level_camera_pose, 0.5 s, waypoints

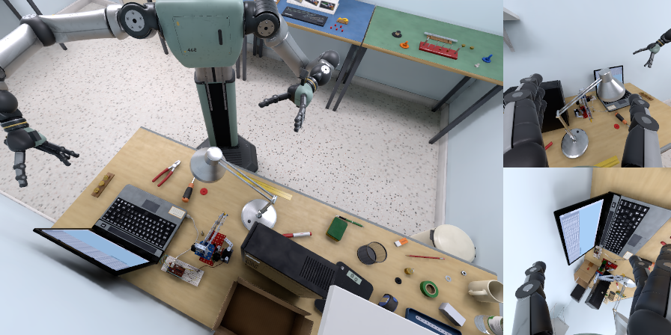R -669 693 356, 27 75 -60, 21 56 80, 126, tips 0 -76 145, 23 103 129, 0 74 147, -23 103 129. L 111 579 526, -67 7 -74, -73 13 67, 126, tips 0 76 145, 23 -74 147, 0 -74 147, -23 -74 147. Base. Camera 1073, 2 88 48, 100 -3 0
R333673339527575440521556580126t500500500i500500500m500500500r500500500 L528645382433507426427513567126t500500500i500500500m500500500r500500500 B500500500

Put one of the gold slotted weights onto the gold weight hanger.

R321713348519587454570521568126 L528645382433507426427514567126
